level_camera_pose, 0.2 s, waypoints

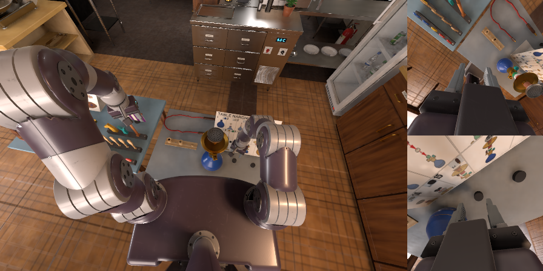R 221 971 404, 0 100 -1, 84 -1 -54, 50. L -297 537 379, -4 99 14, 94 -1 33, 46. Base. Camera 1071, 0 87 49, 100 0 0
R555743351500600499584499446050 L426634345496599514594499533046 B500500500

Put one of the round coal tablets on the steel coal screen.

R553749348500600500584500446050
